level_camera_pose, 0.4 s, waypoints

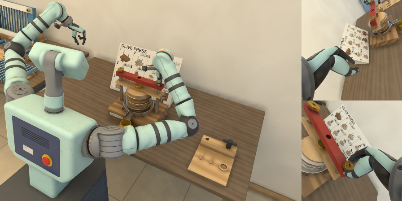R 73 661 984, 0 100 0, 13 0 99, 30, tips 13 19 105, 20 61 106, 6 61 106. L -362 601 1247, -1 100 -1, -98 -1 -22, 6, tips 13 -26 104, 13 -53 105, 6 -36 62. Base. Camera 1720, 3 62 78, 100 -5 0
R518665496500600500513500599030t500500500i500500500m500500500 L409650562499600499402499478006t500500500i500500500m500500500 B500500500

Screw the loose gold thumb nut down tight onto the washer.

R518665496500600500513500599010t501513497i500491498m500492498 Lt500499500i500501500
